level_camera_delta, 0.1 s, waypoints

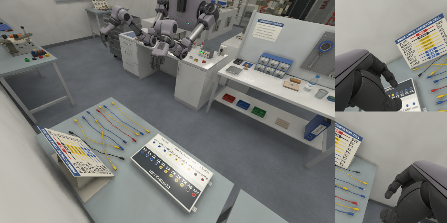R -398 414 1108, -5 100 -5, -80 -7 -59, 11, tips 15 28 124, 22 65 125, 5 44 74, -11 40 66, -27 38 60. L -42 413 811, -4 100 -6, 44 7 90, 10, tips 15 -28 124, 22 -64 125, 5 -44 74, -11 -40 66, -27 -38 60. Base. Camera 936, 4 68 73, 100 -6 0

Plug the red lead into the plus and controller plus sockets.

R500501501500500500501t500500500i500500500m500500500r500500500l500500500 L500500500500500500501t500500500i500500500m500500500r500500500l500500500 B524496500
